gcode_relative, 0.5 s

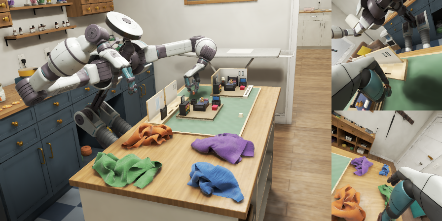R 523 -605 300, 1 0 -100, 93 -36 1, 119, tips 21 -14 152, 30 130 154, 6 130 155. L 571 77 84, 13 -12 -98, 69 73 0, 0, tips 21 -43 153, 24 -73 155, 9 -54 80. Base. Camera 1311 -1731 670, -44 83 -34, 90 44 -7

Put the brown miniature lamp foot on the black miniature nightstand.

T2 G91 G1 X26.4 Y-73.5 Z8.4 A-2.0 B-3.4 C-6.0 S0.0
T2 M100 (middle) 0.0 -1.3 -1.3
